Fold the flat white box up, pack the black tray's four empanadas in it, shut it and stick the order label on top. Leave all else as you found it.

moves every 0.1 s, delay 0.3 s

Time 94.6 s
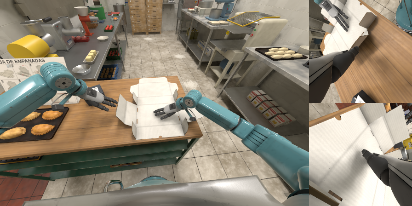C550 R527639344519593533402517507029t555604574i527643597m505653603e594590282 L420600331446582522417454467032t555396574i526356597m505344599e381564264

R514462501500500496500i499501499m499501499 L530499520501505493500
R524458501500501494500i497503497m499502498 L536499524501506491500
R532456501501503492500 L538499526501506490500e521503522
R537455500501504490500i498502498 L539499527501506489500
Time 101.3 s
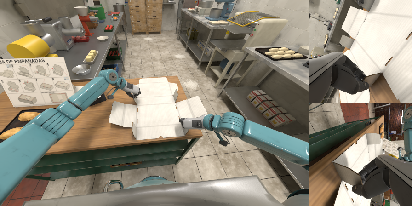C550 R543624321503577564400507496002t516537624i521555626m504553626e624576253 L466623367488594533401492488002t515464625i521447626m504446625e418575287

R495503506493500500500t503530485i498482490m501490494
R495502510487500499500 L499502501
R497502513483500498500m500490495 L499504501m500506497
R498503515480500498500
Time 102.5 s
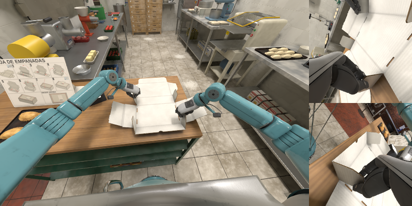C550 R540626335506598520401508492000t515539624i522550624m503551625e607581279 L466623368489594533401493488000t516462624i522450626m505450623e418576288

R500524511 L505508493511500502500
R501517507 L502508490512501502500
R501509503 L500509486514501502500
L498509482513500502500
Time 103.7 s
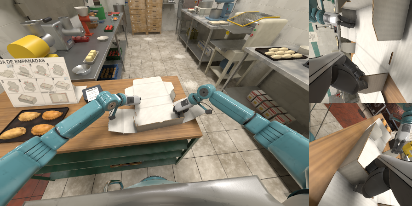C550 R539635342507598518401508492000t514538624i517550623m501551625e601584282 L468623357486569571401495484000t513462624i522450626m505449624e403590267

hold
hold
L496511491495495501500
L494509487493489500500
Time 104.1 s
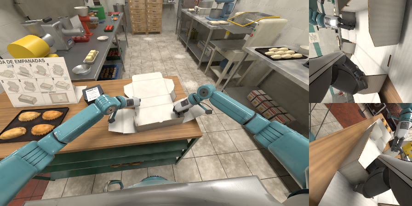C550 R539635342507598518401508492000t514538624i517550623m501551625e601584282 L468622355485568572401495484000t513462624i522450626m505450623e403591266

L494509484495490500500
Rt504530486m504487493 L497509482499494501500
L499510481501498502500t505470485
L502512480502500502500
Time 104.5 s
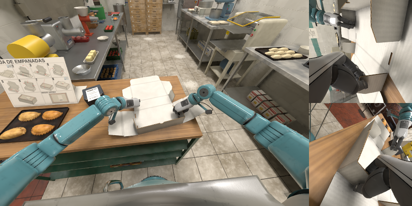C550 R539635342507598518401508491000t514538624i517550623m501551625e601584282 L466623352479571567403495475000t514462624i522450625m505449624e404593263

L503515480503500501500
L503519480503500501500m500508495
L504522481503501501500
L504524481502501501500
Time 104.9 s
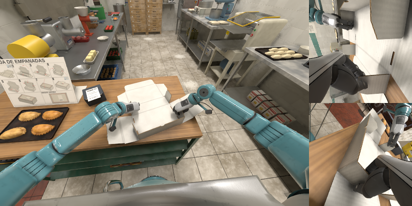C550 R539635342507598518401508492000t513538624i517550623m501551625e601584282 L466624345475568569404495471000t512462624i522451625m505448624e403597257

L504525483502501502500
L504519489503501502500
L502514492
hold
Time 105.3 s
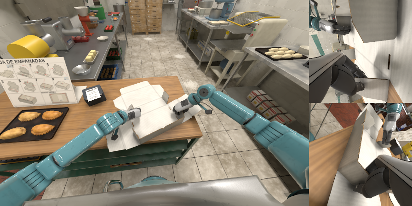C550 R539635342506598518401508492000t514539624i517550624m501551625e601584282 L468629339474563573405495470000t503459622i522452625m504446625e405602249

L499504498t517473489i497517491m500512493
hold
L499504499t518476491i497514493m501510494
L500507499498501499500t519481494i498509496m502508495
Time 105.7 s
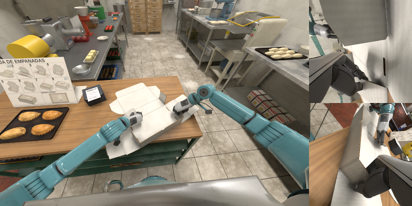C550 R539635342507598518401508492000t514539624i517551624m501550625e601584282 L469633336473561575405494470000t501459621i521455624m503445626e406603247

L500511499t519485496i499507497m502507496
Rt503530485 L501512499t518488498i499507497m500507496
L501512500t520489499m500506497
L501508500500501500500t516490499m500505498
L500505499502501500500t516491499i500505498
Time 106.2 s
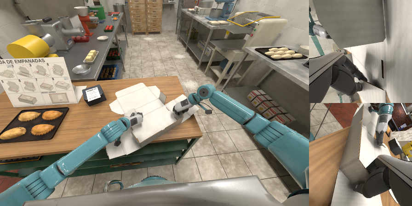C550 R539635342506598518401508492000t514539624i517551624m502550625e601584282 L470635337473561574405495470000t500459621i521453624m505444626e407603247

L499504499502501500500
Rt502529486
hold
Lt516492500
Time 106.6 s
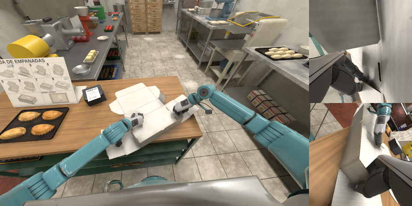C550 R539635342507598518401508492000t514539624i517551624m502550625e601584282 L470636337473559576405494470000t499459622i521455624m505444626e408604246

L499503499i499503499
L497496501496501499500
L494487505493502498500
L492482509490503497500
L490481511487503497500
Rt501530485 L490483514485504497500
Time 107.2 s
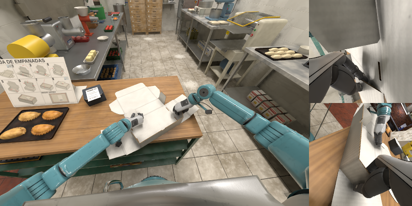C550 R539635342507598518401508492000t514539624i517551624m502550625e601584282 L470635337474561574404494471000t500459622i521454624m505444626e405602249

L489485517484504498500i499508497m499502499
L491489520485503498500t511491499
L493492522486503497500
L496494523487503497500t505490497m500500501
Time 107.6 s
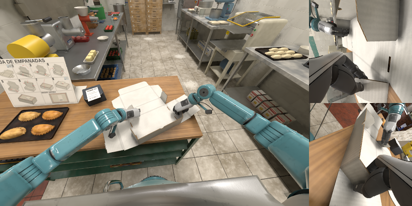C550 R539635342507598518401508492000t514539624i517551624m502550625e601584282 L466628341479575563403493477000t504461623i522449626m505446625e400592261

L497495523488503498500
L501497523490503498500i498509497m500502499
L503499523492502499500
L505500523494501499500
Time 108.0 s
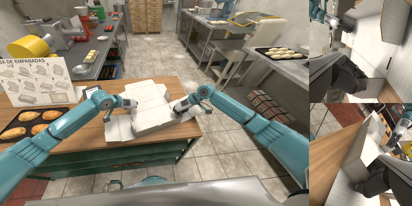C550 R539635342507598518401508492000t514539624i517551624m502550625e601584282 L463625350484586548402492482000t508462624i522449626m504447625e403585272

L506499521494501499500
L506499518495501499500
L507500516497501500500
L507500515497501500500
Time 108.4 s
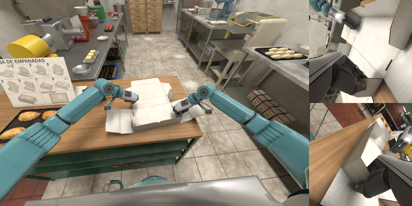C550 R539635342507598518401508492000t514539624i517552624m502550625e601584282 L465625359487591539401492485000t509462624i521448626m504448625e411581281

Rt500529485i503484493m503489493 L507499514497501500500
L504500509
hold
Ri502486494m498490494 L500500500
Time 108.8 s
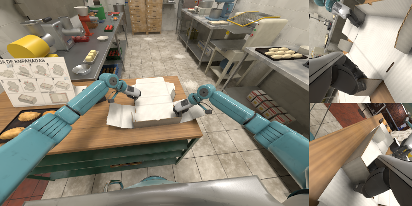C550 R539635342507598518401508492000t514539624i517552624m502550625e601584282 L467624366488593534401492487000t509462624i521449626m504448625e419577287

hold
hold
L500500500t502494499i500506498m500501500
Ri503484492 Lt500499500i500501500m500501500
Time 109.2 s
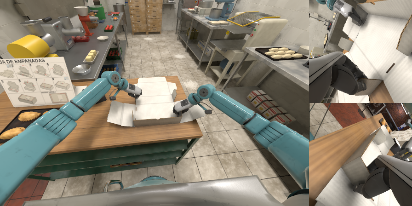C550 R539635342507598518401508492000t513538624i517551624m505550624e601584282 L468624367488594533401492488000t509462624i521449626m504448625e420576287

Lt500501500i500499500m500499500
Lt500501500i500498501m500498500
Ri502485493 Lt500501500i500497501m500497500
Lt500502499i500493501m500497500
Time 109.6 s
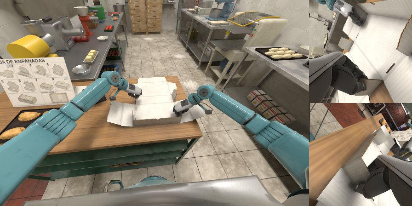C550 R539635342507598518401508492000t513539623i517551624m502549624e601584282 L468624367488594533401492488000t509463625i521449626m504448625e420576287

Lt502506499i499491500m500493500
Lt504506500i499494499m500493501
Lt505504500i500493498m500494500
Lt504500500
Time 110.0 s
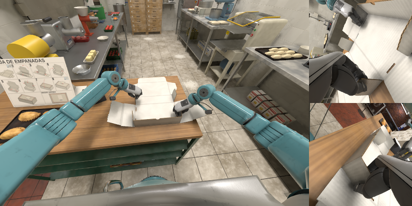C550 R539635342507598518401508492000t513539623i517551624m502549624e601584282 L468624367488594533401492488005t509465624i521446627m504445625e420576287

Rm503491495 Lt503499500
hold
hold
Rm499489493
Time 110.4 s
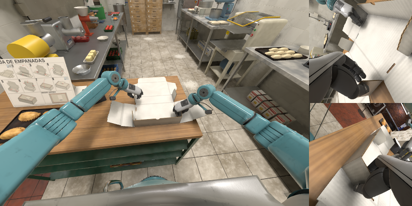C550 R539635342507598518401508492000t513539623i517551624m502549624e601584282 L468624367488594533401492488017t514470624i521438625m504438625e420576287

L500499500
L499498499
L498497498
L497497498
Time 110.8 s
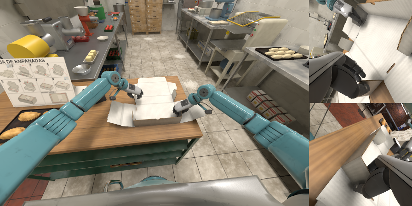C550 R539635342507598518401508492000t514539623i518551624m507550624e601584282 L468624367488594533401492488017t515470624i521437625m504438625e420576287

Rt501530485 L498497498
hold
hold
L499500501t500499500
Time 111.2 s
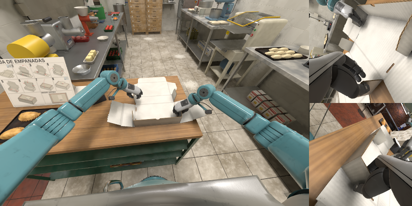C550 R539635342506598518401508492000t514539623i518551624m507550624e601584282 L467623366488594533401492488017t515469624i521437625m504438625e418576287

L498500500t500495500i500504500m500504500
hold
L499500500i500504500m500504500
Lt500496500i500505500m500504500
Rt502530485m498488493 L500500500501500500500t500496500m500504500
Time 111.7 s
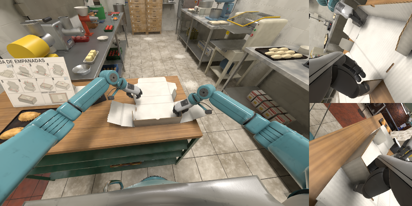C550 R539635342506598518401508492000t514539624i518551624m507550624e601584282 L467623366488594533401492488013t515467624i521439625m504439625e417576286

L500503498507500500500t500496500i500505500m500504500
L499507495513500501500t500496500i500505500m500504500
L499507491515500502500t500496500i500505500m500504500
L499505489515500501500t501494498i500503498m501501499
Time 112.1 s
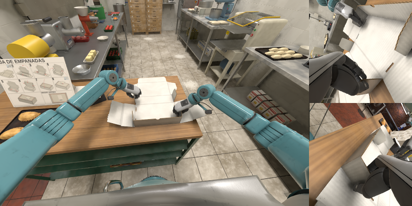C550 R539635342506598518401508492000t514539624i518551624m506550624e601584282 L466623366488593535401492488004t515463624i521444625m504444625e416578285

L499505487514500501500t503482493i499510495m501504498e481513479
L499506486514500501500t505471486i499516491m501507495e482512479
L499506485513500501500t505471485i499518491m500508495
L499507483511500501500t505471486i498519491m500510495
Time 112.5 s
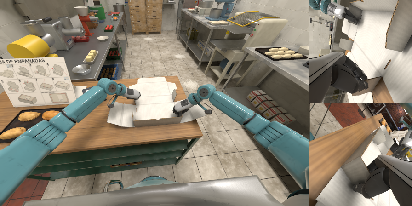C550 R539635342507598518401508492000t514539624i518551624m506550624e601584282 L466624363486583554401493486000t514461625i521447625m504447625e408584276

L498509483508500501500
L498510484505500501500t506472486
Rt503531485i502485493 L499513484502500501500
L499515484501500501500
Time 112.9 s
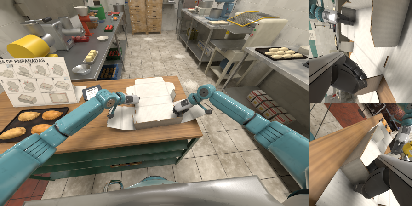C550 R539635342507598518401508492000t514539624i518551624m506550624e601584282 L466625358485571568401495484000t513459624i520447625m503447625e403589268

L499515487
Ri502484492
hold
Ri501485493
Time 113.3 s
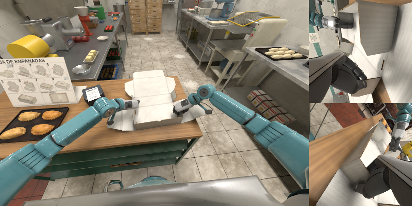C550 R539635342507598518401508492000t514538624i517550624m506550624e601584282 L466625353486566574401496484000t512459624i520447625m503448624e401592262

Rt503531484i499490495
R501505499i497492497 L499513494498496502500
R502506499i496493497 L500514491499493502500
Ri498490496 L500515488499494501500
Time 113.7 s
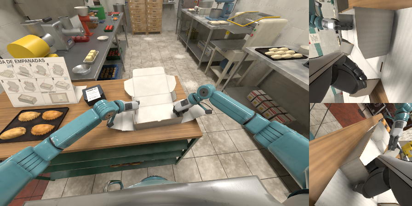C550 R539635342506598518401508492000t515538624i524550624m507550624e601584282 L466625352486566574401496484000t512459623i520447625m503448624e401592262

R501505499t504530485i499487494 L499515488499496501500
L499515488499497501500
R501505499i498489495 L500513489t509472486i499514493
Ri497491496 L499514488
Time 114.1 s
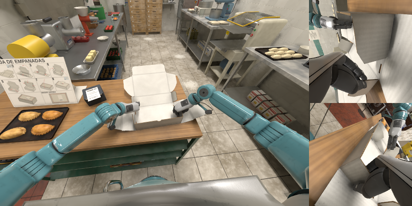C550 R539635342506598518401508492000t515539623i522552625m507551625e601584282 L466627349480564574403496478000t511459623i520447625m503447624e403596258

L499515488
Rt504531485i497490496 L499512492t509475488m503514493
Ri497489495
hold
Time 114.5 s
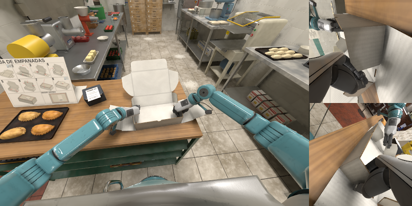C550 R539635342506598518401508492000t515539623i523552625m507551625e601584282 L466630345479563575403496476000t510457622i521459620m502444625e403598253

Ri498487494
L499505499t506482492i498504497m499512494
Rt506531484i500485493 L499500502t502494498i499501499m499504498
L500494505t500501500i501500500m499500500
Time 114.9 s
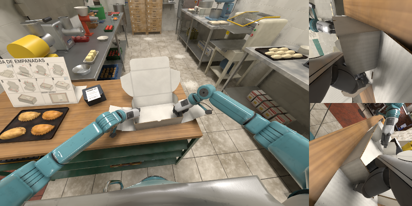C550 R539635342506598518401508492000t515539623i520552625m507551625e601584282 L466631344479563574403495476000t511456622i522459620m507443626e403599253

Ri499487494 L500490509496499500500t501501500i501499500m500499500
Ri494495498 L500489511495499500500t502502500i501498500m501498500
L499487513495500500500t502502500i501497500m501498500
Ri497490496 L499487515494500499500t503509501i502488502m500493500
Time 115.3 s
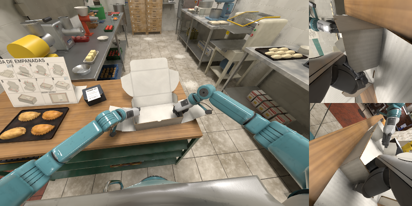C550 R539635342506598518401508492000t517539624i527550624m507550624e601584282 L466629345479564574403495476000t509458623i522458621m506442626e403597255

Ri498486494 L499490515494500499500t504514502i502484504m498490500
L499493514494500499500t504513502i500482504m498493500
L499495514495500499500t503509501i498487503
L499495514496500499500i498492501
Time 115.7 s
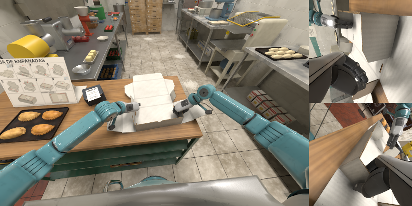C550 R539636342507598518401508492000t516540623i522552625m507551625e601584282 L466624350479570568403494476003t512462623i524451621m507438626e403593263

Li498496501m499500500
L500499503499500500500t500501500i499498500
hold
hold
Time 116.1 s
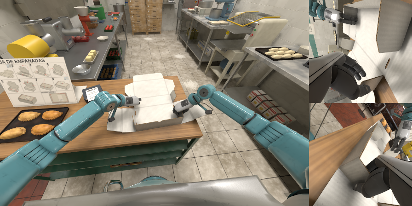C550 R539636342507598518401508492000t516540623i522552625m507551625e601584282 L465622355480575563403494476025t515473624i522435625m505433626e405590268

L498500503491499498500t500497500i500502500m500504499
L497500506482499497500t500495500i500504500m500506499
L497498508478500496500m500506500
L498498507479500496500t500496500i500504500m500505500
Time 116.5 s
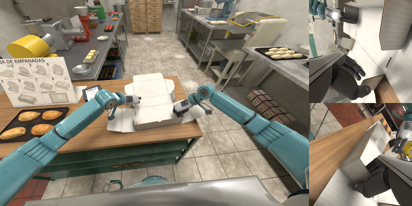C550 R539636342507598518401508492000t516540623i522552625m507551625e601584282 L465622355480576562403493476026t515474624i522433625m504433626e405589270

L499498504487500497500t500496500i500504500m500504500
Rt506530484 L499500502495500499500t500496500i500504500m500505500
Lt500496500i500504500m500505500
Lt500496500i500504500m500505500
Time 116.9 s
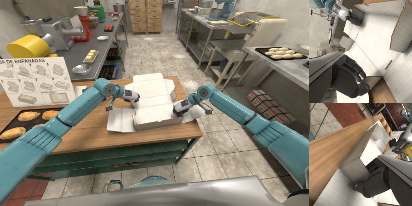C550 R539636342507598518401508492000t516540623i522552625m507551625e601584282 L464622357484592537403492478015t515468624i522438625m504440625e409582279

Lt500496500i500504500m500505500
L500501500t500496500i500505500m500505500
L501504498504500501500t500495500i500505500
L501507496508500502500t500501500i500505500m500500499
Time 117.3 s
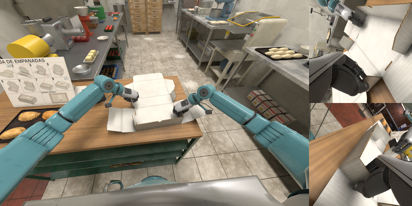C550 R539636342507598518401508492000t516540623i522552625m507551625e601584282 L464622357485592535403492478005t516464624i522443625m504445625e409582279

L501509494511500502500t500493498i499503499m500503499
L501508492513500502500t502481493i499509496m501506497
L501507489515499503500t504470486i498515492m501510495
L501507487515500503500t505469485i498517491m501510495
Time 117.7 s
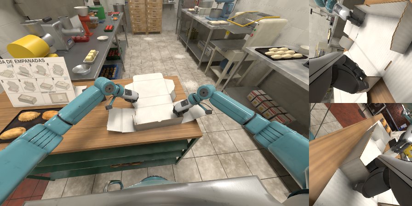C550 R539636342507598518401508492000t516540623i522552625m507551625e601584282 L464623357483589542403492477001t515464625i522447626m504448625e407585275

L501507485514500503500t505469485m501511494
L501508484512500503500
L500509483508500502500
L500510483504500501500
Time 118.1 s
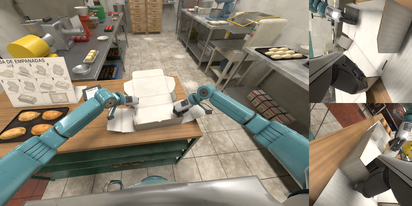C550 R539636342506598518401508492000t516540623i522552625m507551625e601584282 L465624353480577560403494476000t514461624i521448625m505449625e403591266

L499508489
L499507495
hold
hold
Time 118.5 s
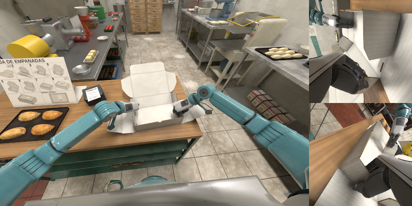C550 R539636342507598518401508492000t516540623i522552625m507551625e601584282 L465625347479569570403495475000t516461624i524449624m508449625e401594259

L499510494499498501500t505469484
L500513490500498501500
L500516488500498501500
L500517488500498502500
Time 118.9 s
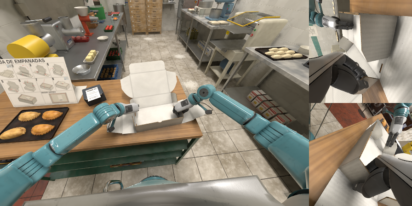C550 R539636342507598518401508492000t516540623i522552625m507551625e601584282 L465625346478568570403495475000t515461624i524449624m508449625e401595258

L500519487500498502500
L501519487501499502500t507469485m497512494
L502519488502499501500
L503518490503499501500
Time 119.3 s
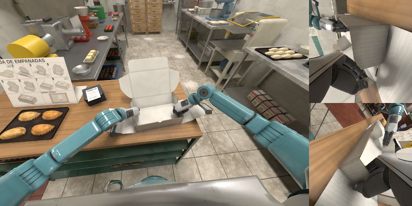C550 R539636342506598518401508492000t516540623i522552625m507551625e601584282 L466629342476565572404495473000t515461624i524449624m508448625e402599253

L501513494t509468485i496514493m500511495
hold
Rt507530484i498486493m498487493 L499508498t510468484m501510496
hold
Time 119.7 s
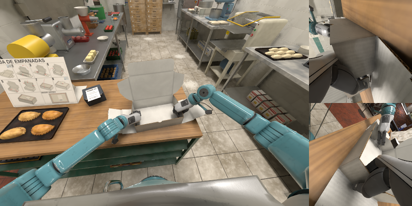C550 R539636342507598518401508492000t516540623i522552625m507551625e601584282 L468633338476561576404496472000t513461624i523450624m503448625e404602247

L498507498
Ri500484492m497486492
hold
L499508499t511468484i496515492
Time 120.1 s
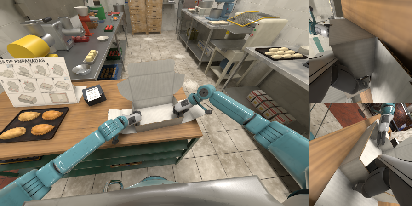C550 R539636342507598518401508492000t517539623i519551624m508551625e601584282 L468633338476561575404496472000t513461624i523450624m503448625e404602247

Ri500483492m499489495 L500509499497499500500
L500510500495499500500
Ri500484492m500491496 L500511500494499500500
Ri498487494m501492496 L500511500494499500500
